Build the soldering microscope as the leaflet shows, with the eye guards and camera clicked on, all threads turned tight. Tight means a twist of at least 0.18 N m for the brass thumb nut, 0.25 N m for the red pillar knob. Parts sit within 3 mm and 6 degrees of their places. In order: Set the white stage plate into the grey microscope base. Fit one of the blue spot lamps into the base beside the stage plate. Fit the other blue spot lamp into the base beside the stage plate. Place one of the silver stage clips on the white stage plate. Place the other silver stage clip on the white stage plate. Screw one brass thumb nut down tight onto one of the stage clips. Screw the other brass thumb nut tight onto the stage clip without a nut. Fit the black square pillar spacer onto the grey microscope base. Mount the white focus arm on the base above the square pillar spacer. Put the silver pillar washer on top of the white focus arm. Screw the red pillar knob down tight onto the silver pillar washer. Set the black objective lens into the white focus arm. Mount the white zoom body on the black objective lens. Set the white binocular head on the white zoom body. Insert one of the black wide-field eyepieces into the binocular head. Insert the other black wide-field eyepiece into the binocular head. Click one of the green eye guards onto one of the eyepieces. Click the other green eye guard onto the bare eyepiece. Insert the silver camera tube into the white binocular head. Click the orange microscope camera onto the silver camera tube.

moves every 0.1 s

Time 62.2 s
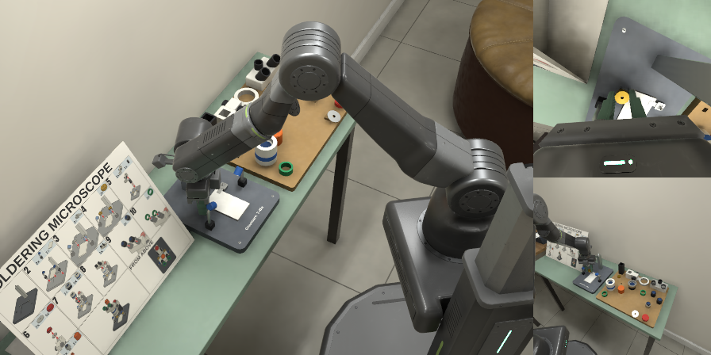C550 R463804481501600500504500600024e519675460

R501499500
hold
R501501500
R501503500500504500500
R501502500500524500500
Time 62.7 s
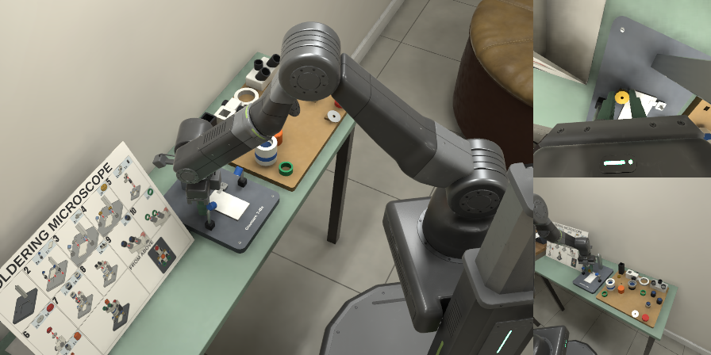C550 R463805481500600500512500599024e519676460

R500502500500545500500
R500502500500555500500
R500502500500558501500
R500502500500558501500
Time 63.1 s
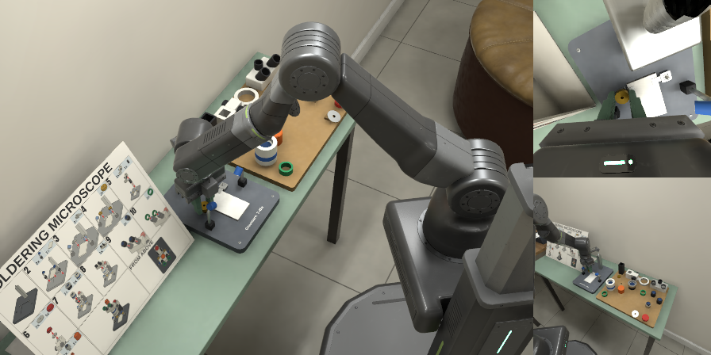C550 R463805481500600500581500559024e519676460

R500502500500557500500
R500502500500557500500
R500502500500554501510
R500502500500535501506
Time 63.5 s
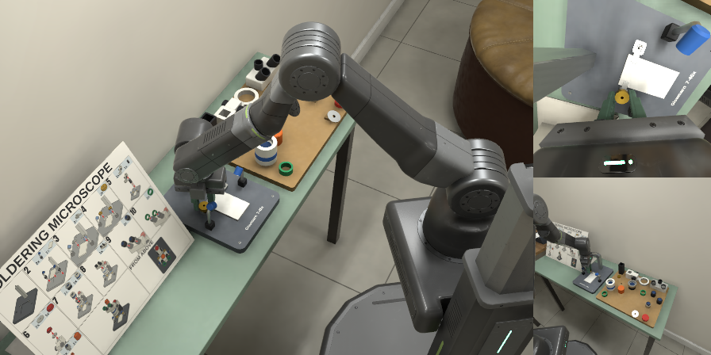C550 R463805481500600500599500484024e519676460

R500502500500510500500
R500502500500479500500
R501500500500454500500
R502499500500444500500
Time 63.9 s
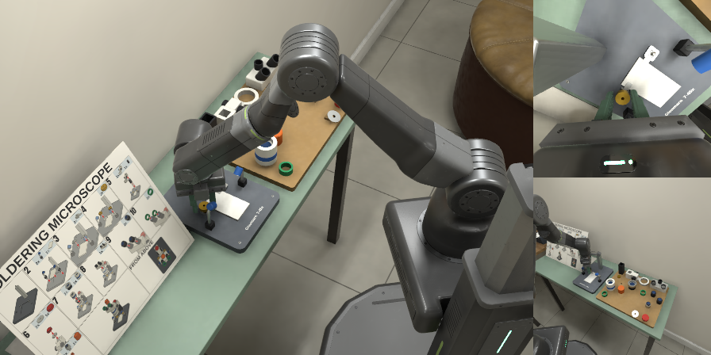C550 R463806481501600500597499525030e519676460

R501499500500442500500
R501499500500441500500
R501499500500441500500
R501499500500441500500
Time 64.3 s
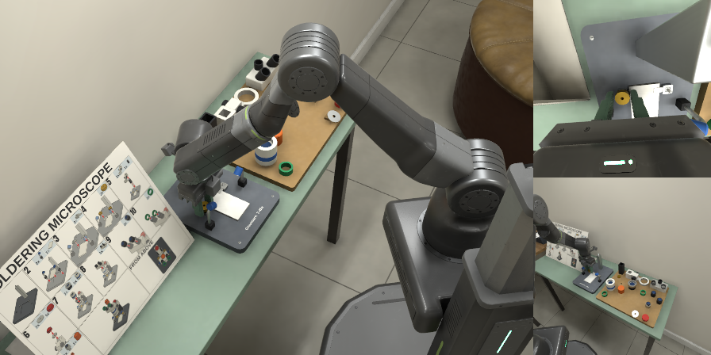C550 R463806481500600500551499586030e519676460

R500499500500446500492
R500499500500466500500
R501500500500491500500
R501500500500522500500
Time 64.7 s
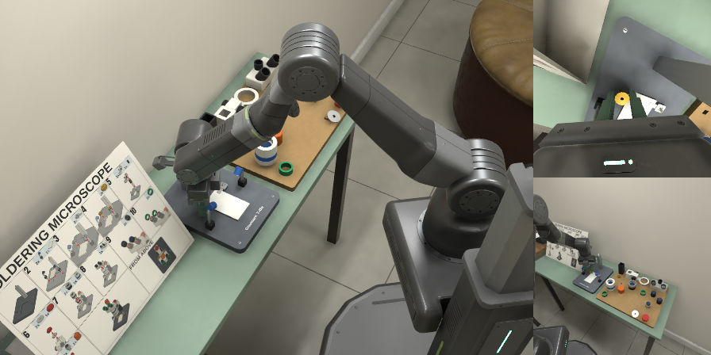C550 R463805481500600500503500600025e519676460

R501500500500546500495
R501500500500557500500
R501500500500559500500
R501500500500559501500
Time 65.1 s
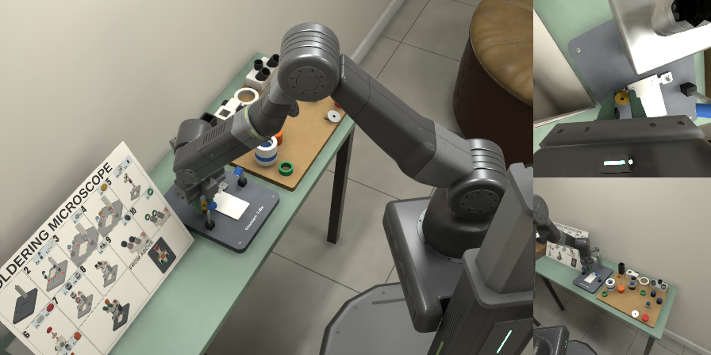C550 R463806481501600500580499560025e519676460

R501500499500558501500
R501500499500558500500
R501500499500555500510
R500500499500535501505
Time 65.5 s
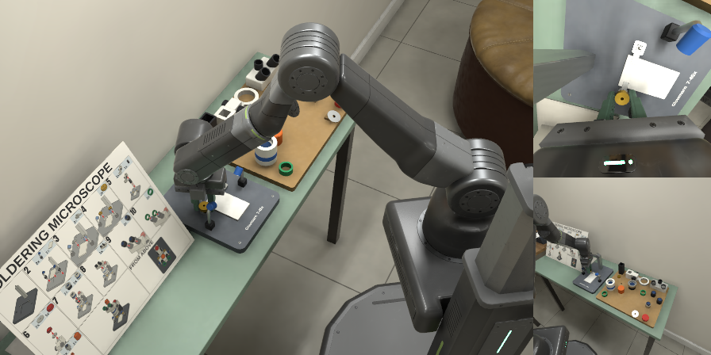C550 R463806481501600501599499483025e519676460

R500500499500509501500
R500499499500478500500
R501499500500453500500
R501499501499443500500
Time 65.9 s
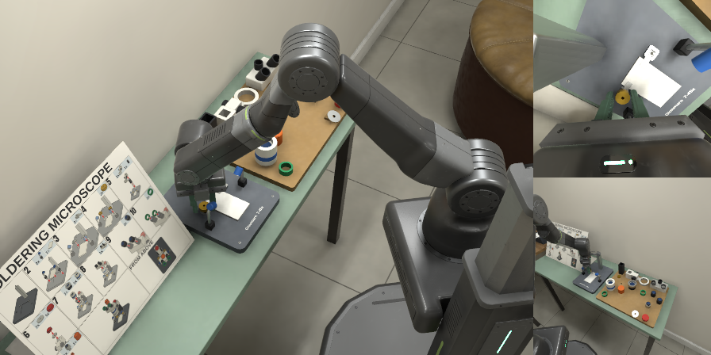C550 R463806481500600500597500525030e519676459

R501499501500442500500
R501499500500441500500
R501499499500441499500
R501500500500442500500
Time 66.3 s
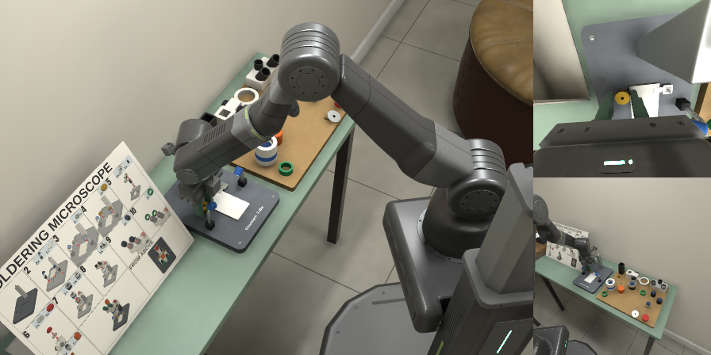C550 R463806481501600500541500591030e519676460

R500500500500446500492
R501499500500465500500
R501499500500487500500
hold
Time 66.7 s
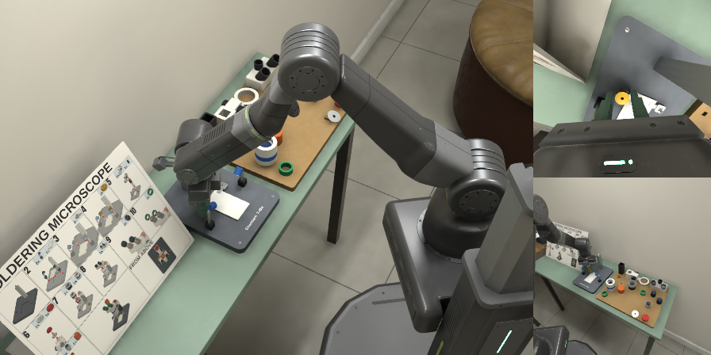C550 R463806481500600500500500600025e519676460

R501499500500500500500
hold
hold
R501500500500500500496
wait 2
R501500500500525500500
R501500500500549500500
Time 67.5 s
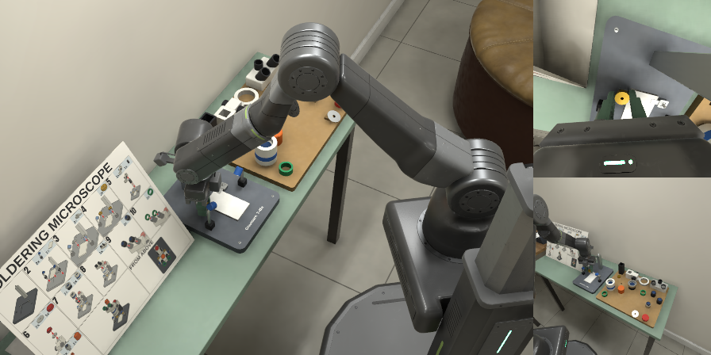C550 R463806481500600500526500597025e519676460

R501499500500557500500
R501499500500558500500
R501499500500559500500
R501499500500559500500
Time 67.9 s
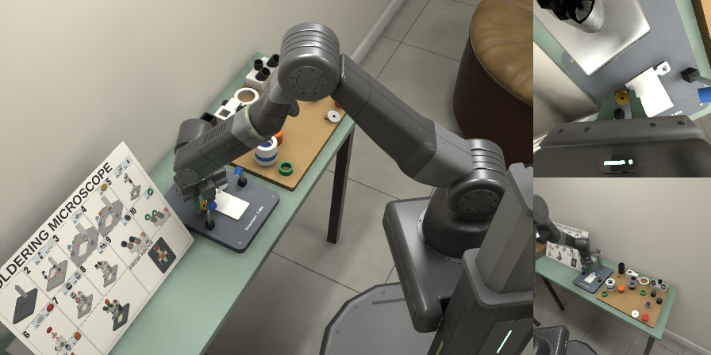C550 R463806481500600500591500541025e519676460

R500499500500559500500
R500499500500555500510
R500499500500534500505
R500499500500509500500
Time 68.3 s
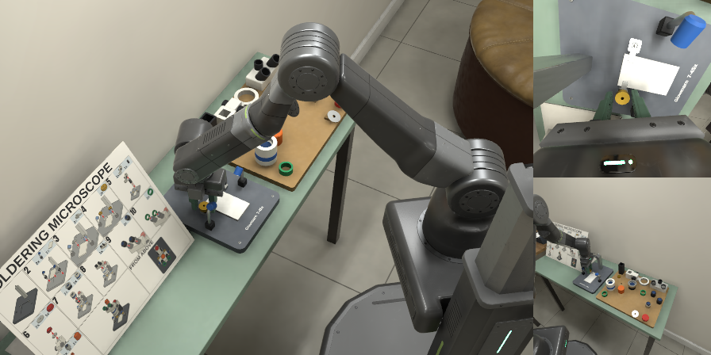C550 R463806481500600500598500480035e519676460

R501499500500478500500
R501500500500453500500
R501500500500443500500
R501500500500442500500
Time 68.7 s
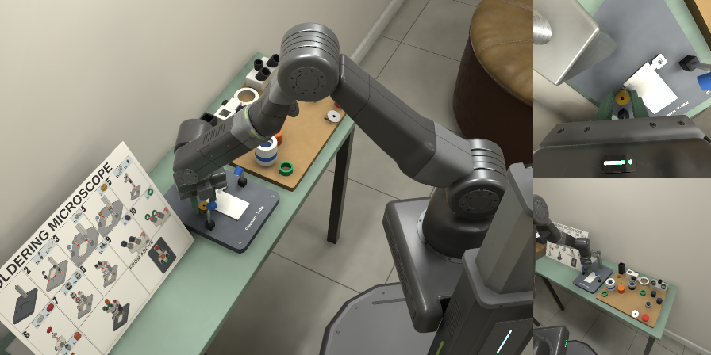C550 R463806481501600500589500546030e519676460

R501499500500442500500
R501499500500441500500
R501499500500441500500
R501499500500445500492
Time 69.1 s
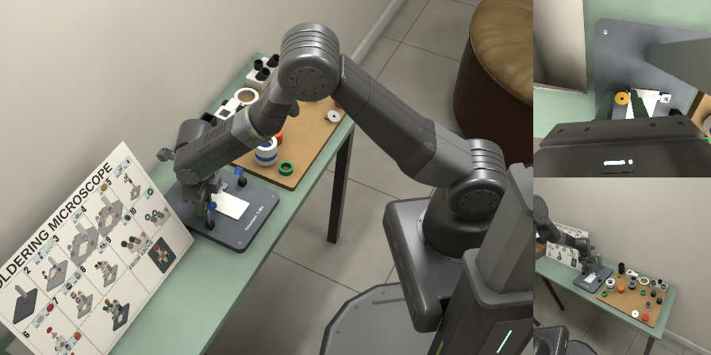C550 R463806481500600500521500598030e519676460

R501499500500466500500
R501500500500491500500
R500500500500522500500
R500500500500547500500
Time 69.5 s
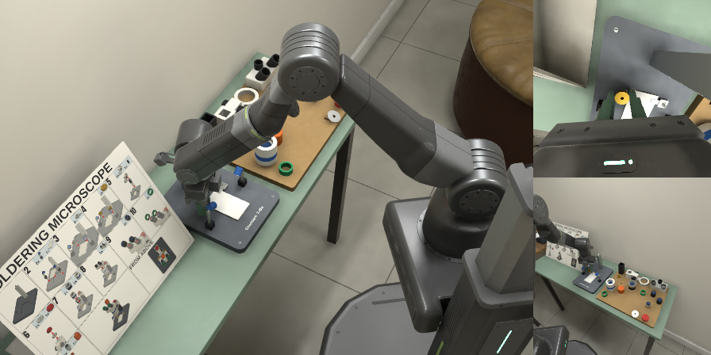C550 R463806481501600500526500597025e519676460

R500500500500557501500
R500500500500558501496
R500500500500558500500
R500500500500559500500
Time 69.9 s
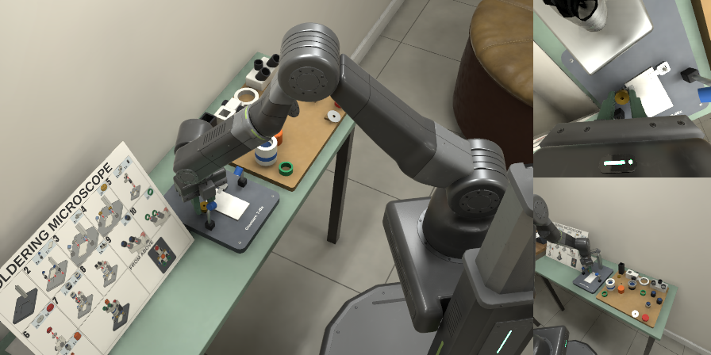C550 R463806481501600500591499542024e519676460

R500499500500559501500
R500499500500555501510
R500499500500535500505
R500499500500509500500
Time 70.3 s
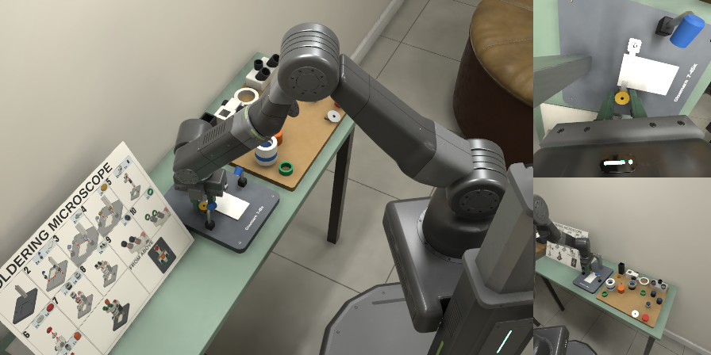C550 R463806481501600500598499479034e519676460

R500499500500478501500
R501500500500453501500
R501500500500443500500
R501499500500442499500
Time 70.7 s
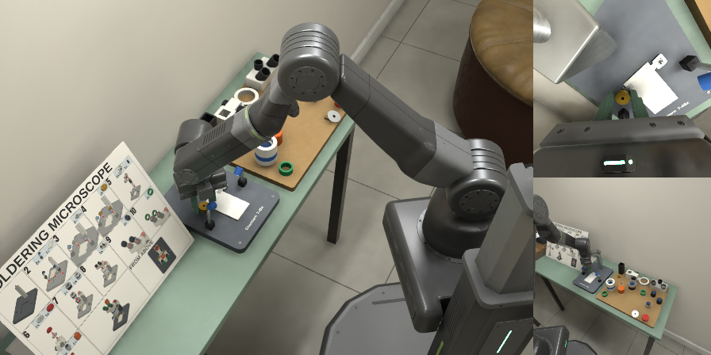C550 R463806481500600500589500546029e519676460

R501499500500441500500
R501499500500441500500
R501499500500442500500
R501500500500446500492
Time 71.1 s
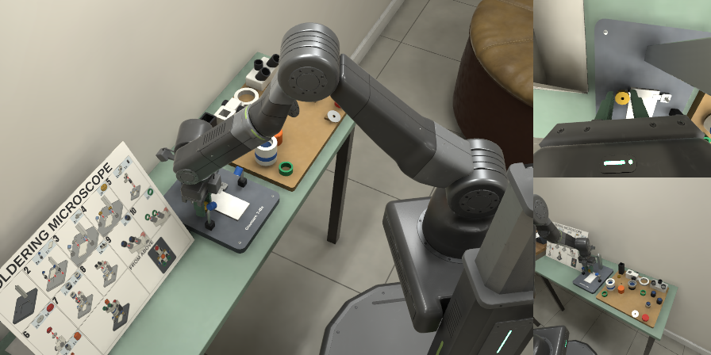C550 R463806481500600500521500598029e519676460

R501500500500465500500
R501499500500487500500
hold
R501499500500500500500
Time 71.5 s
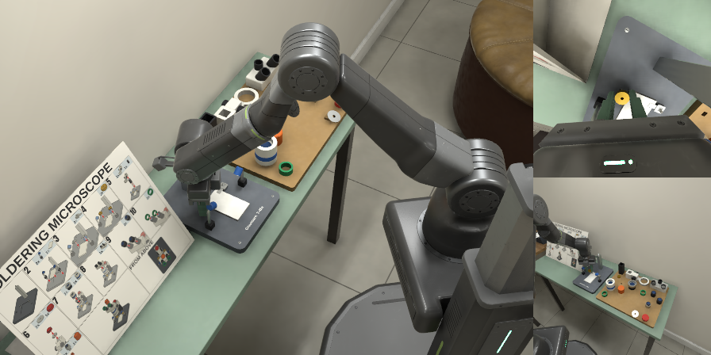C550 R463806481500600500500500600025e519676460

hold
hold
R501500500500500500495
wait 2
R501500500500525500500
R501500500500549500500
R501500500500557500500
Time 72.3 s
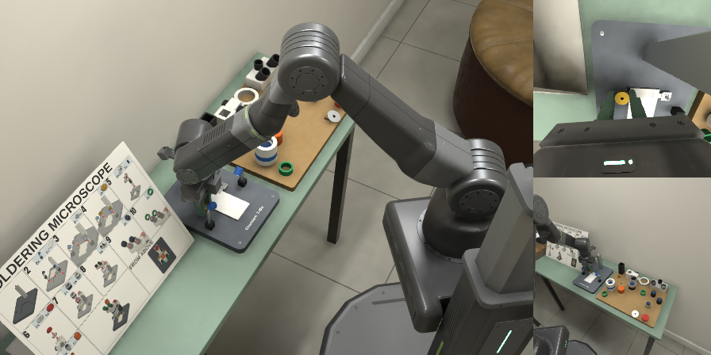C550 R463806481500600500546500589025e519676460

R501500500500558500500
R501499500500559500500
R501499500500559500500
R501499500500559500500
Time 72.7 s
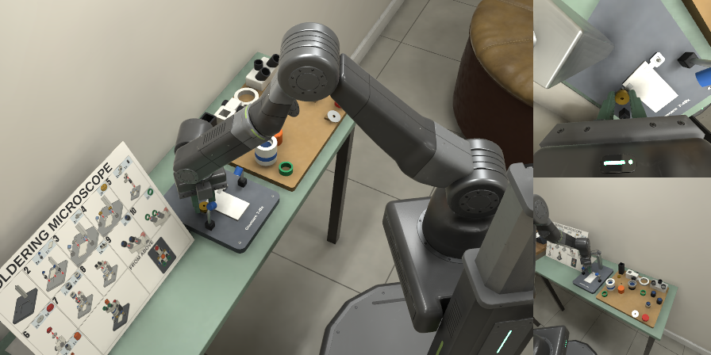C550 R463806481500600500598500520025e519676460

R500499499500555500510
R500499499500534500505
R500499499500508500500
R500499500500478500500
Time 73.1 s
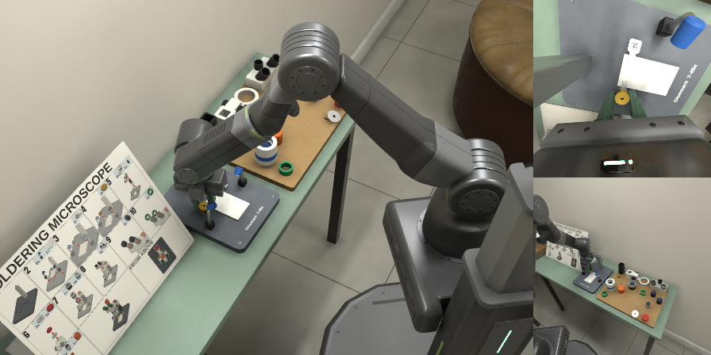C550 R463806481500600500599499485029e519676460

R500499500500454500500
R501500500500443500500
R501500500500441500500
R501499500500441500500
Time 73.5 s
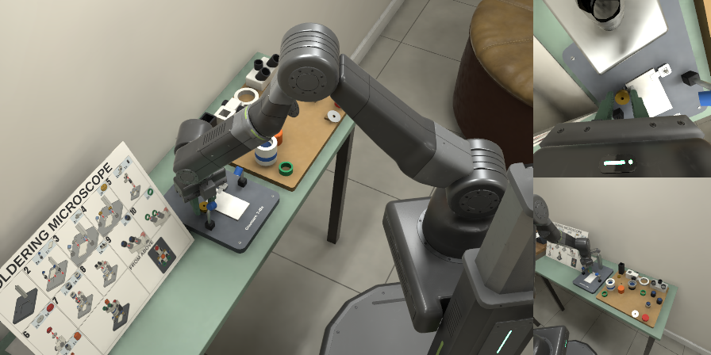C550 R463806481500600500577500564030e519676460

R501499500500441500500
R501499500500442500500
R501499500500446500492
R501499500500465500500
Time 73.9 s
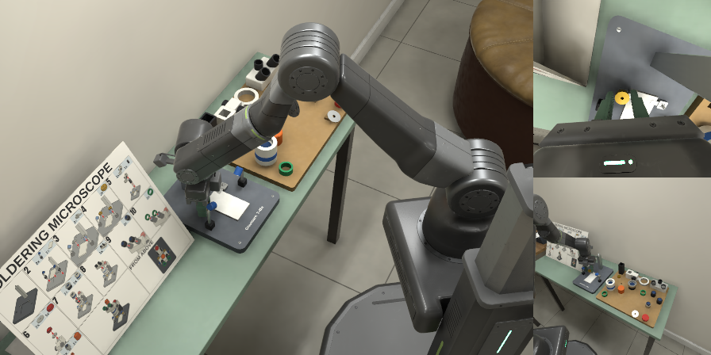C550 R463806481500600500512500599030e519676460

R501500500500491500500
R500500500500522500500
R500499500500546500500
R500499500500557500500
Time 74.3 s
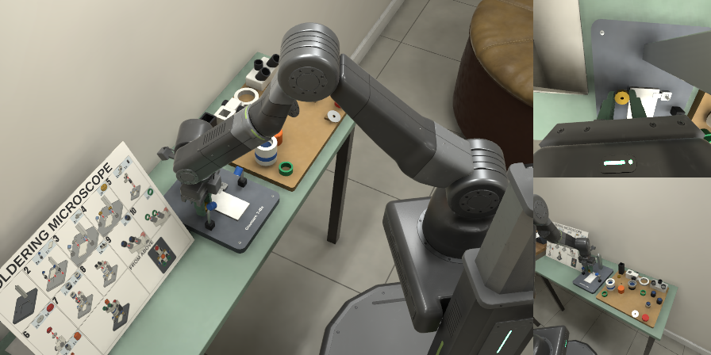C550 R463806481501600500546500589025e519676460

R500499500500559501496
R500499500500559501500
R500499500500558500500
R500499500500558500500
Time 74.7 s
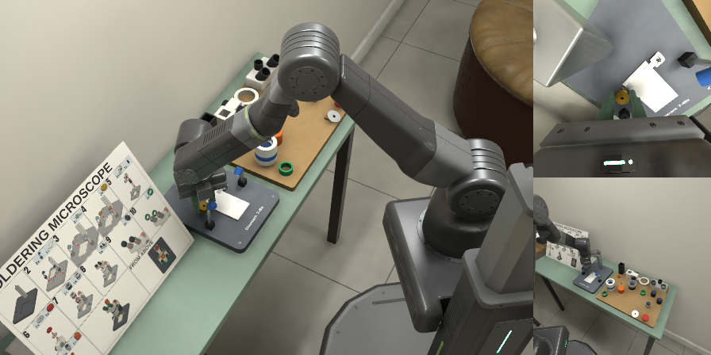C550 R463806481501600500598499521025e519676460

R500499500500555501510
R500499500500535501505
R500499500500509500500
R500499500500478500500
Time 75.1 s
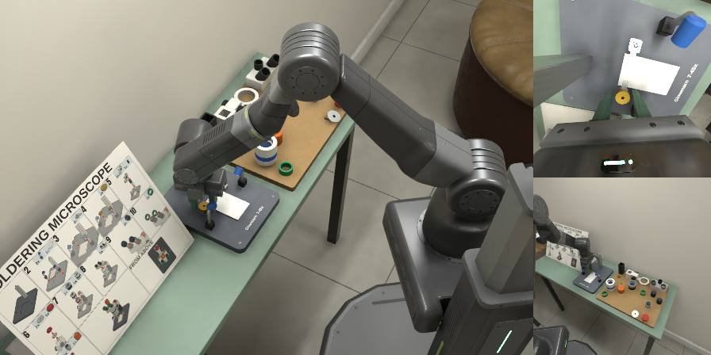C550 R463805481501600500599499485035e519676460

R501500500500453500500
R502500500500443500500
R501499500500442500500
R501499500500442500500
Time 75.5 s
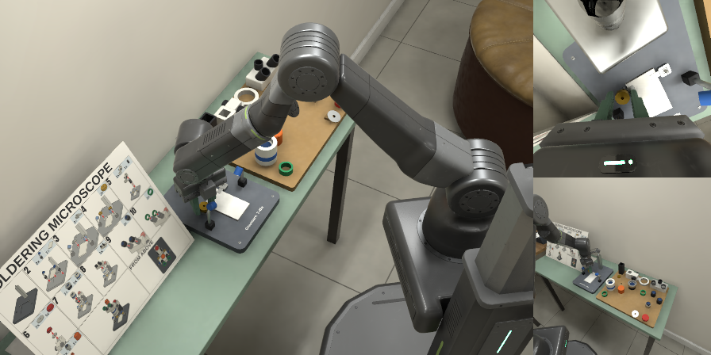C550 R463806481500600500577500564030e519676460

R501499500500441500500
R501500500500441500500
R501500500500446500492
R501499500500466500500
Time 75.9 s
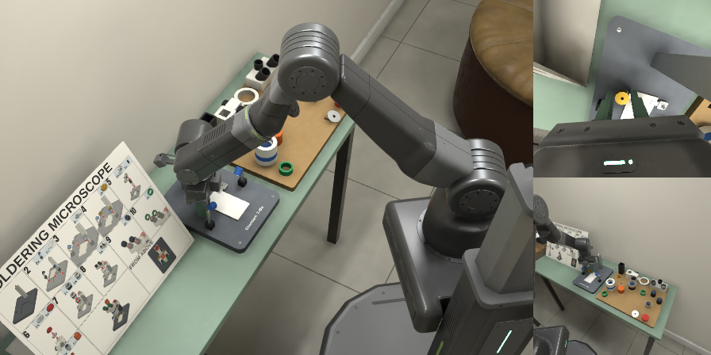C550 R463806481500600500506500600030e519676460

R501499500500487500500
hold
hold
R501500500500500500500
R501500500500500500496
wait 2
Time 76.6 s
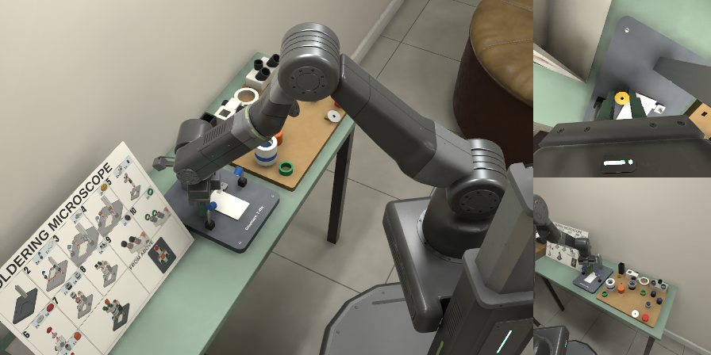C550 R463806481500600500500500600024e519676460

R501500500500525500500
R501500500500549500500
R501500500500557500500
R501500500500558500500
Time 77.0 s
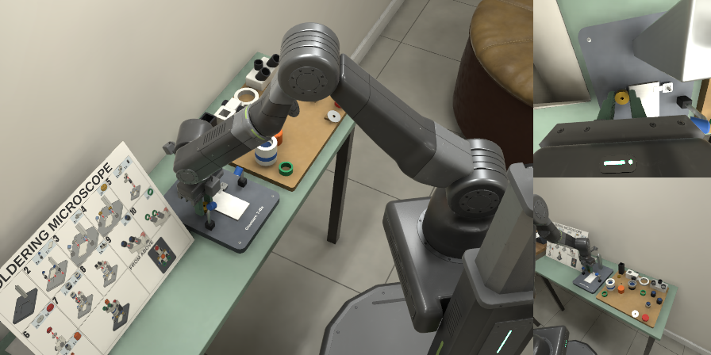C550 R463806481500600500564500577024e519676460

R501499500500559500500
R501499500500559500500
R501499500500559500500
R500499500500555500510
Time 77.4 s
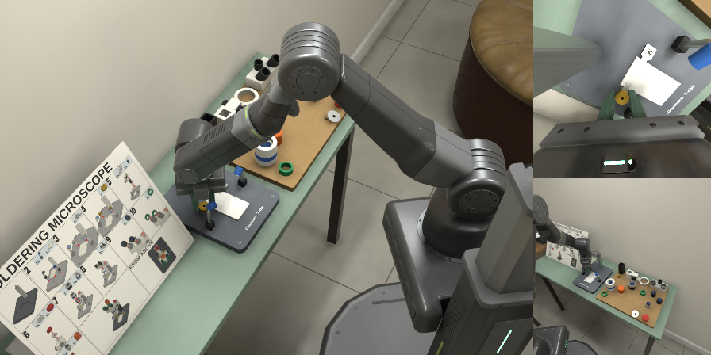C550 R463806481500600500600500499024e519676460

R500499500500534500505
R500499500500509500500
R500499500500478500500
R500499500500453500500
